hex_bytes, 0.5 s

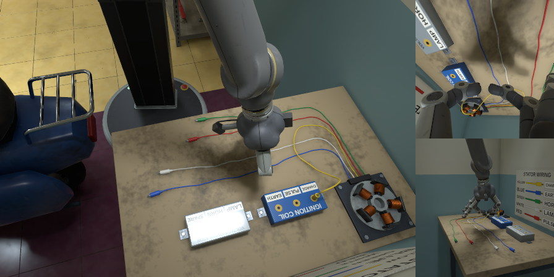R 171 575 264, 31 94 -13, 10 11 99, 13, tips 0 -19 158, 30 124 157, 0 17 160, -30 125 157. Camera 674, 4 88 48, 100 -4 0

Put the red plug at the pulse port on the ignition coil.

B269F67196C7D7B52DEB0800800800800800800800800800800800800
